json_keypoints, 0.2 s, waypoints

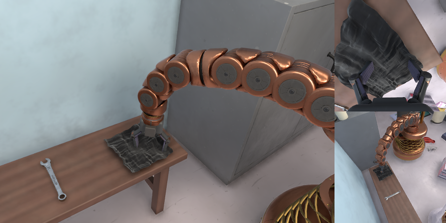R 470 -536 329, 1 -1 -100, -84 54 -1, 89. Camera 779 65 1023, -40 -67 -62, -89 45 9
{"arm": {"points": [469.5, -535.9, 448.7, 516.0, -565.9, 329.2, 424.8, -507.1, 328.2]}}

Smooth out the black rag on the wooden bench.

{"arm": {"points": [468.5, -535.7, 462.7, 514.4, -565.1, 342.8, 423.2, -506.5, 342.5]}}
